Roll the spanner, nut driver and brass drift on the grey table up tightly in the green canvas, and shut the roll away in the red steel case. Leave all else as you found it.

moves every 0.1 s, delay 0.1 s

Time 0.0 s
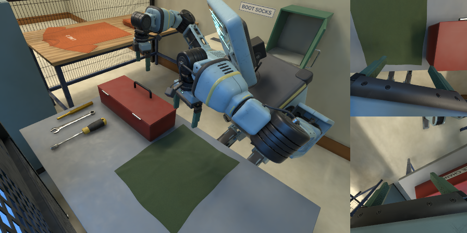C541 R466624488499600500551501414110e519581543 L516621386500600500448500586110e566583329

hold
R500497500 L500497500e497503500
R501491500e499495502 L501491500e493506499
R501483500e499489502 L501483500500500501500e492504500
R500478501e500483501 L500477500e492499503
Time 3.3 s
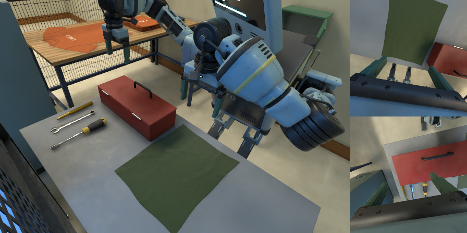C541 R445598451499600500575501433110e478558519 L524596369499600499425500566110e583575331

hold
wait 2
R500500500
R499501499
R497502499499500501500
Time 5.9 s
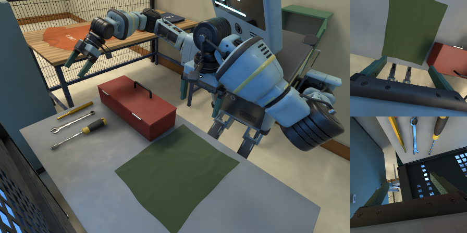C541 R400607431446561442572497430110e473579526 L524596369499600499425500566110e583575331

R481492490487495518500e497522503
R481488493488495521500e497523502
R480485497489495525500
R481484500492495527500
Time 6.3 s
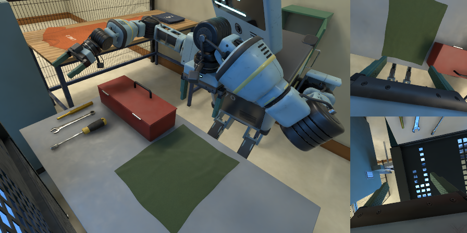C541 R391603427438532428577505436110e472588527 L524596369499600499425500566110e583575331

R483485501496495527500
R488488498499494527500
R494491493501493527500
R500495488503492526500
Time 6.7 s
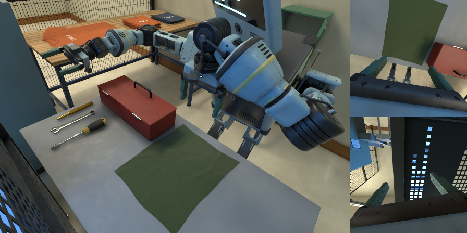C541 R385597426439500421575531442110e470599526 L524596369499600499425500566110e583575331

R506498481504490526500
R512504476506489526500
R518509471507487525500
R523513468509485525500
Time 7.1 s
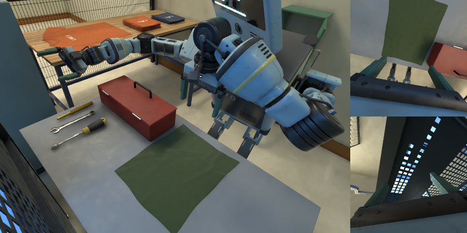C541 R387597418455483412564563455110e467608521 L524596369499600499425500566110e583575331

R526517466511484524500e490509479
R529521465512483524500e489505477
R532524466513482524500e489501477
R532528468515481522500
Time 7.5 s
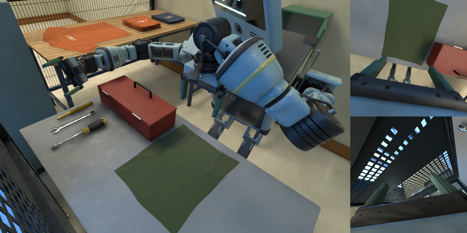C541 R399604404485486402543588481110e463613511 L524596369499600499425500566110e583575331

R530531472516481521500
R528533476517481521500
R526534481519481521500e491493475
R521534486520482520500e493489477
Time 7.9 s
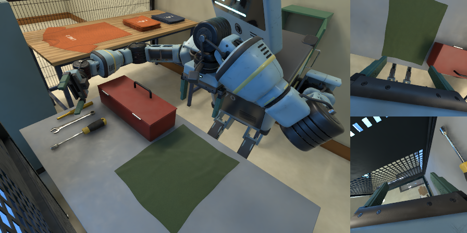C541 R413618391515509402511599511110e459613500 L524596369499600499425500566110e583575331

R516532492520483519500e493489476
R512530498520484517500e495488479
R506528503521486517500e494486478
R501524508521487517500e496486481
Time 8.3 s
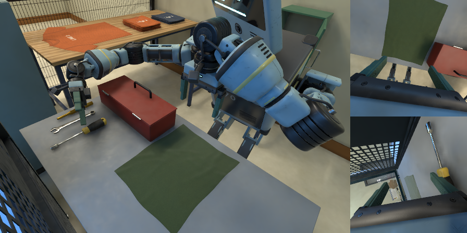C541 R421632388532544416476589538110e456608490 L524596369499600499425500566110e583575331

R497519511521488515500e498485482
R493515514521490514500e498484482
R489510517521491514500
R487506519520493513500
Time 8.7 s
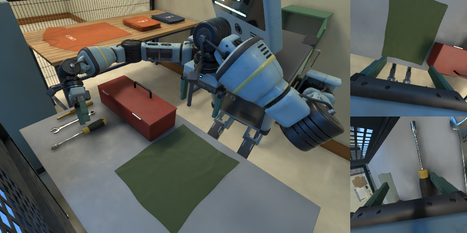C541 R419641392531575442449565556110e454601481 L524596369499600499425500566110e583575331

R486501520519495512500
R485497520517496511500
R485495519516497510500
R486493519515498509500
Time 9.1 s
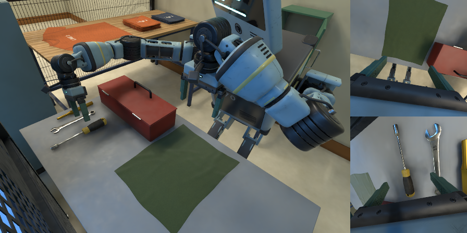C541 R413642401518593468433536565110e454595475 L524596369499600499425500566110e583575331

R487491517514498508500
R489490515512499507500
R490491513510499506500
R491491512508500505500
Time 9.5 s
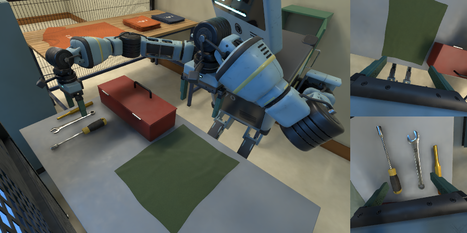C541 R407638409507599489429513569110e455590472 L524596369499600499425500566110e583575331

R493493510507500504500
R496494507505500502500
R498496504503500501500
hold
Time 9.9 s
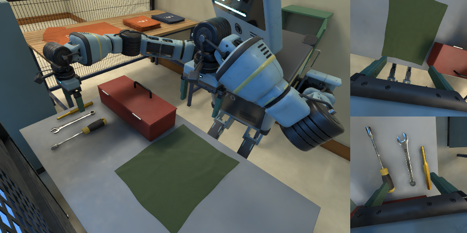C541 R404635413501600499428501569110e455588470 L524596369499600499425500566110e583575331

R499500500
hold
hold
R500500500500500500478 L501501499500501500496
R496502496 L506503497500505500500e507498495
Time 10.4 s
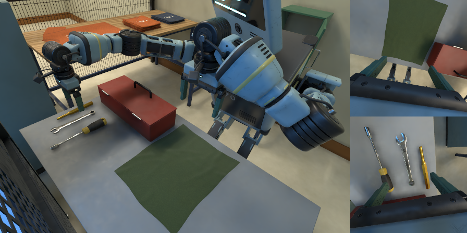C541 R403634414500600500428500569110e456587469 L524596369499600499425500566110e583575331

R491504492500500501460 L513506493500510500489e517494489
R487507488500500501463 L524512485500518500500e531492481
R486510487500500500464 L533516480500525500488e541493477
R489512489 L539518477500530499500e548493477
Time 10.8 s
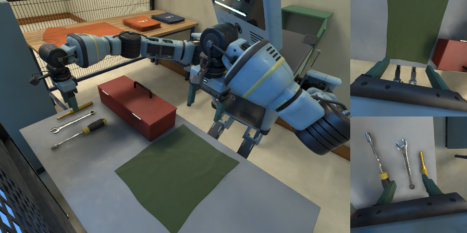C541 R400636411500600500428500569062e456588462 L529599366499600499437500577096e591573326

R492512493 L541520477500532499488e552494479
R495510497 L541520477501533500500e553498482
R499507499 L541520477501533500488e549508484
L541520476500532499500e545519485
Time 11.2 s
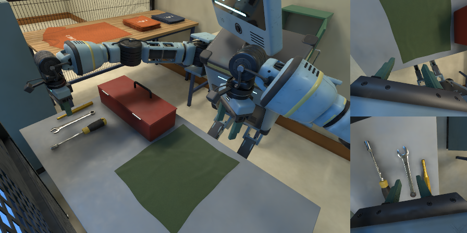C541 R396641407500600500428500569040e459591452 L547608356499600500480500598071e613571318

L541520476500533499488e546524487
L541520476500533500500
L540519476500532500489
R500500500 L538518478499531499500
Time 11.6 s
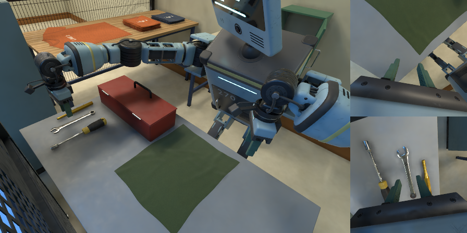C541 R396642407500600500428500569040e458592452 L566617345499600500529500596047e635581312

L534517480499528499496
L527513484500522500500
L517508490500514500500
L508504495500507499500
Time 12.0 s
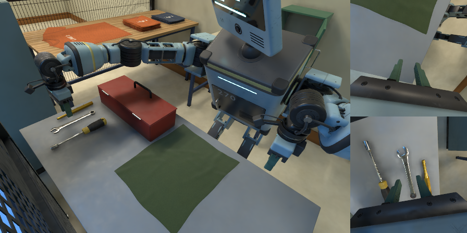C541 R396642407500600500428500569040e458592452 L581624337500600500565500576032e653590313

hold
L499500500500500500500
hold
hold
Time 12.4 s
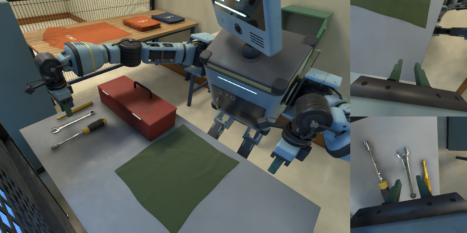C541 R396642407500600500428500569040e458592452 L583625335500600500570500572032e655591314

R501504501500501500500
R503510502
R506517504500501500500
R507521504
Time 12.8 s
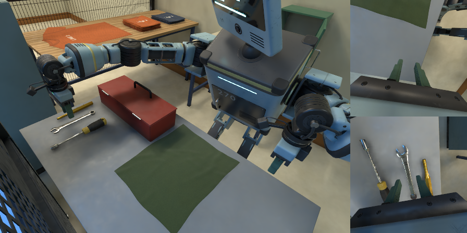C541 R397645408500600500429500570040e458592455 L583625335500600500570500572032e655591314

R505524504500501500500
R503523502e498506506
R501519500
R500514500
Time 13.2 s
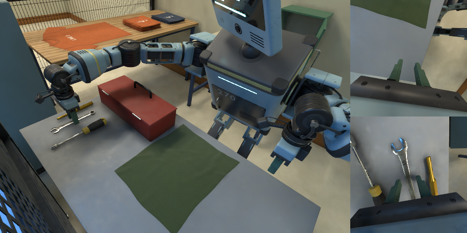C541 R399655409500600500429500571040e456596461 L583625335500600500570500572032e655591314

R500510501
R500510501
hold
L499500500
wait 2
R500506501
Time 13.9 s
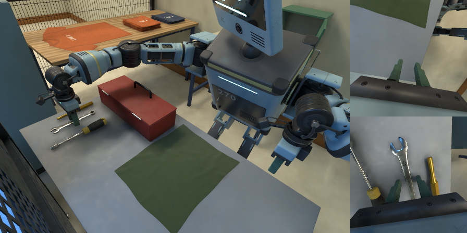C541 R399656409499600500429499571040e456597461 L583625336500600500570500572032e655591314

R500502501500500499460
hold
R501501500
hold
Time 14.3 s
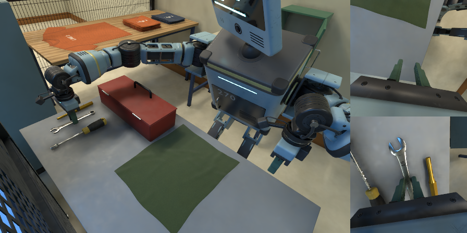C541 R399656410499600500429499571015e456597461 L583625336500600500570500572032e655591314

hold
hold
hold
R500493500
R500483500
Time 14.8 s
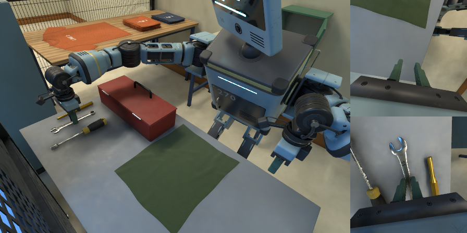C541 R399656409500600500429500571015e456597461 L583625336500600500570500572032e655591314

R500468500
R500457500
R502451499
R505452497500498500500
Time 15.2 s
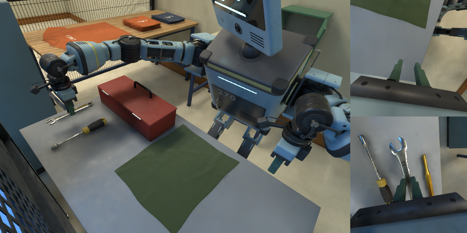C541 R399641409500600500429500571015e456591461 L583625336500600500570500572032e655591314

R514463493500494500500
R525475488500490500500
R536487483500486500500
R544496479500483500500
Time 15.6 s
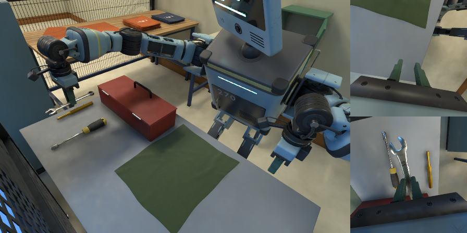C541 R408626405499600500422500562015e457583462 L583625335500600500570500572032e655591314

R547499478500482500500
R548499477500481500500e500497503
R548500477500481499500e501495497
R548501477500481499500e502495494
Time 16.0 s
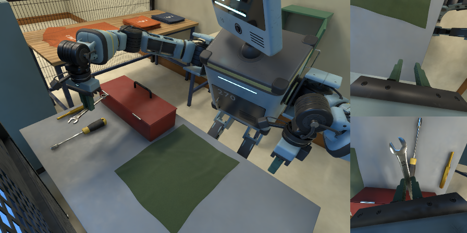C541 R428625396499600500408499538015e457582467 L583625336500600500570500572032e655591314

R548501477500481500500
R548500477500481500500
R548499477500481499500
R548500477500482499500
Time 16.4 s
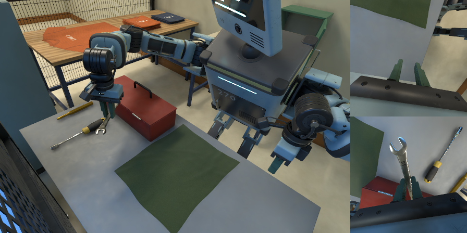C541 R450626386499600500400499510015e458581463 L583625336500600500570500572032e655591314

R548500477500482500500
R547500477500481500500
R547500477500481499500
R547500477500482499500e511494472
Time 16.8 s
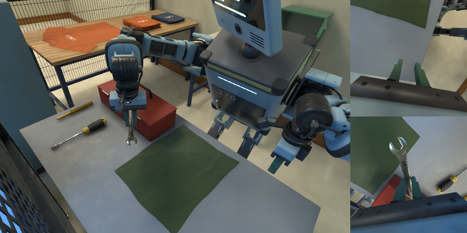C541 R471626376499600500402499481015e460580453 L583625335500600500570500572032e655591314

R548500477500482500500
R548500477500481500500
R548501477500481500500
R546500478500482500500
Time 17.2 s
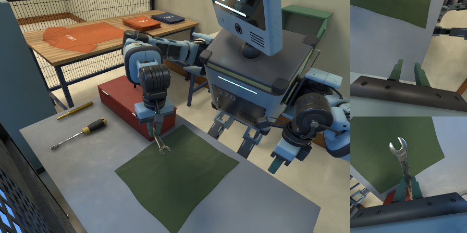C541 R492626366499600500411500454015e466578440 L583625335500600500570500572032e655591314

R545502479500482500500
R542505480499483499500
R532516484499488499500
R521527490500492500500
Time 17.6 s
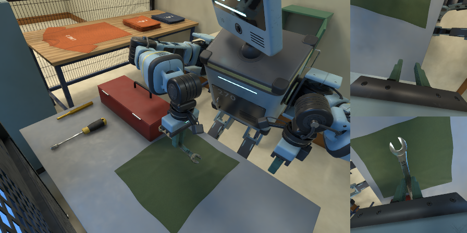C541 R512628357500600500426500432015e475579426 L583625335500600500570500572032e655591314

R509533495500496500500e503514492
R503533498e499514497 Le501496501
R500523500e498510499
R500513501
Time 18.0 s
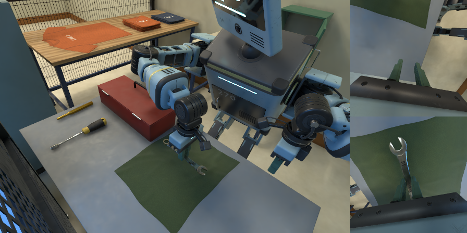C541 R516642355500600500430500428015e477585421 L583625335500600500570500572032e655590314

R500506500
R500501500
hold
hold
R499504500
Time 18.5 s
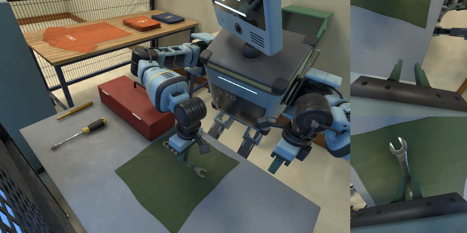C541 R516644355500600500430500429015e477587421 L583625335500600500570500572032e655590314

R498509499
R498514499
R498517499
R498518499
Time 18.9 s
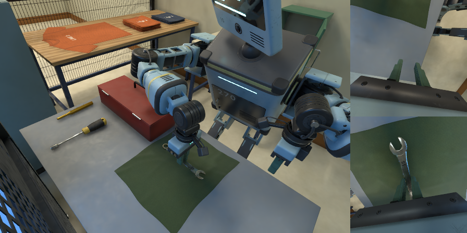C541 R515648355500600500430500429015e477589421 L583625335500600500570500572032e655590314

R498516500500501500500
R499511500
R500507500
hold
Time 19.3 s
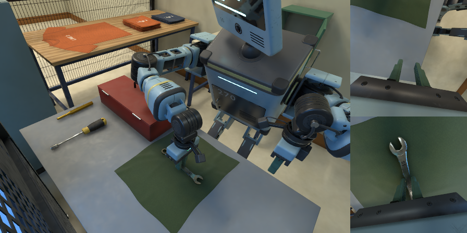C541 R514655355500600500429500429015e477592421 L583625335500600500570500572032e655590314

hold
hold
R500501500500500500510
R500500500500500500509
hold
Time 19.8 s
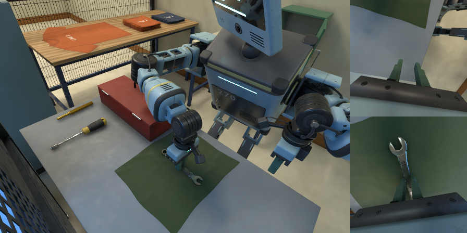C541 R514656354499600500429500429020e477593421 L583625335500600500570500572032e655590314

hold
R500499500
R500493500
R499484501
R497472502
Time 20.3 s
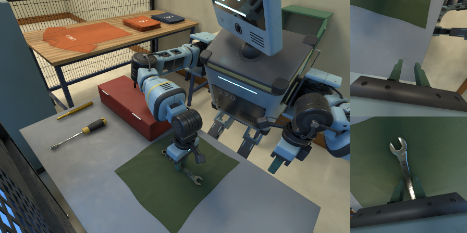C541 R514654354500600500429500429024e477592421 L583625335500600500570500572032e655590314

R492461504
R485457507
R478457510500499500500
R472465513500495500500
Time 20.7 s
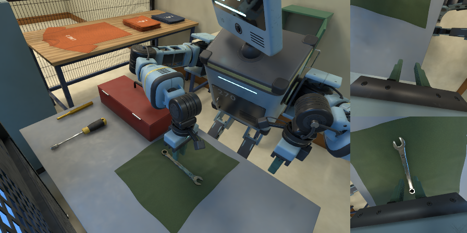C541 R511639356500600500429500429024e475585424 L583625335500600500570500572032e655590314

R466473516500490500505e487486524
R460484519500484500500
R456492521500479500506
R454498521500476500500
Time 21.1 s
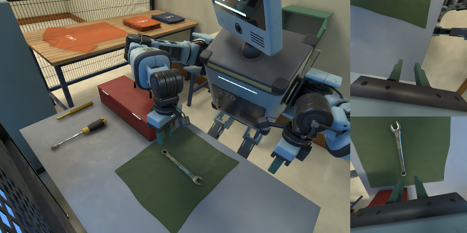C541 R496626363500600499441499419029e469579435 L583625335500600500570500572032e655590314

R453500521500475501504
R454500522500475501500
R454500522501474500504
R453500522501474500500
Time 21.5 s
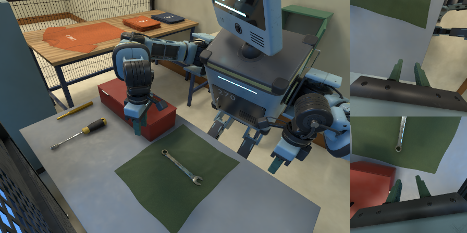C541 R475626372500600499474499403037e462582448 L583625335500600500570500572032e655590314

R453500522500474501504e493501523
R453500522500474501500
R453499522500474500504
R452500522500474500500
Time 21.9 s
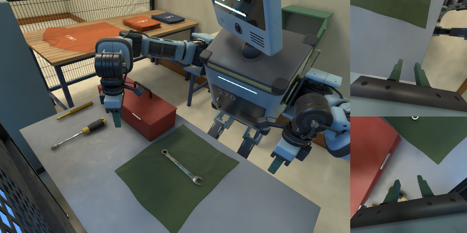C541 R454626382499600500513500401045e458584458 L583625335500600500570500572032e655590314

R452500522500474501504
R454501521500474501500
R456503520500475500500
R464510517500480500500
